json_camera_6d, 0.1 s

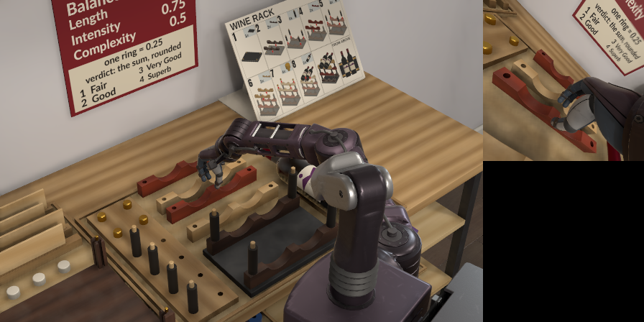R -71 46 1815, 1 80 61, -64 -46 62, 28, tips 13 19 105, 20 60 106, 6 59 106, -8 34 56, -18 33 50. Base. Camera 1209, -1 -79 -61
{"arm": {"position": [-0.071, 0.046, 1.815], "rotation": [-0.769, 0.394, -0.503, -0.639, -0.461, 0.616], "gripper": 0.028, "thumb": [0.013, 0.019, 0.105], "index": [0.020, 0.060, 0.106], "middle": [0.006, 0.059, 0.106], "ring": [-0.008, 0.034, 0.056], "little": [-0.018, 0.033, 0.050]}, "base": [0.000, 0.000, 0.000]}

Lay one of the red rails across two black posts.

{"arm": {"position": [-0.071, 0.046, 1.815], "rotation": [-0.769, 0.394, -0.503, -0.639, -0.461, 0.616], "gripper": 0.028, "thumb": [0.013, 0.019, 0.104], "index": [0.020, 0.060, 0.106], "middle": [0.006, 0.059, 0.106], "ring": [-0.008, 0.034, 0.055], "little": [-0.017, 0.033, 0.050]}, "base": [0.000, 0.000, 0.000]}
